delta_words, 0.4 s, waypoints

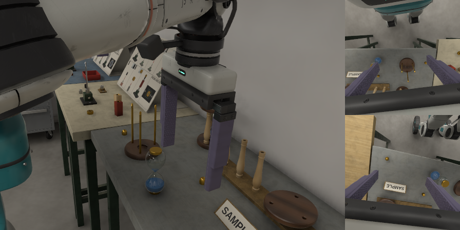R 37 255 431, -1 100 4, -50 -4 87, 128. L -186 123 706, 0 100 0, -56 0 83, 128. Base. Camera 453, 2 38 92, 100 -4 0

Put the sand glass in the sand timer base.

R left 1 down 9 near 5 tipaway 5 cw 6 tipleft 3 L right 0 B500500500
